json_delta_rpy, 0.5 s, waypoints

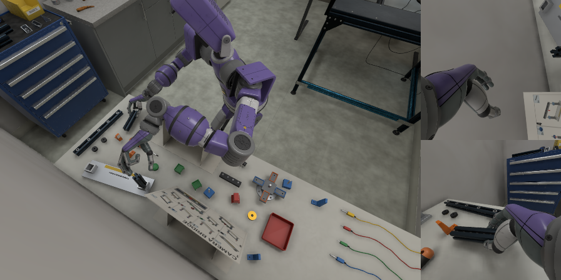R 516 -266 38, 50 44 -74, 67 -75 0, 24, tips 15 29 124, 23 67 125, 6 68 125, -10 40 60. L 576 298 398, 23 72 -65, -96 27 -4, 54, tips 14 -13 124, 24 -81 125, 6 -81 125, -10 -40 66. Base. Camera 511 663 1063, -26 -45 -85, -87 50 1

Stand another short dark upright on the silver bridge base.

{"right": {"position": {"x": -0.5, "y": -0.1, "z": 21.8}, "rotation": {"roll": 0.1, "pitch": 0.0, "yaw": 0.1}, "grip": 0.09, "thumb": {"thumb_x": 2.9, "thumb_y": 22.8, "thumb_z": -7.8}, "index": {"index_x": -1.2, "index_y": -13.4, "index_z": -4.0}, "middle": {"middle_x": 0.1, "middle_y": -10.9, "middle_z": -4.0}, "ring": {"ring_x": 0.0, "ring_y": 1.0, "ring_z": -3.5}}, "left": {"position": {"x": 0.0, "y": 0.0, "z": -0.3}, "thumb": {"thumb_x": 0.1, "thumb_y": 0.2, "thumb_z": 0.0}, "index": {"index_x": 0.0, "index_y": -0.1, "index_z": 0.0}, "middle": {"middle_x": 0.0, "middle_y": -0.1, "middle_z": 0.0}, "ring": {"ring_x": 0.0, "ring_y": 0.3, "ring_z": -0.6}}}
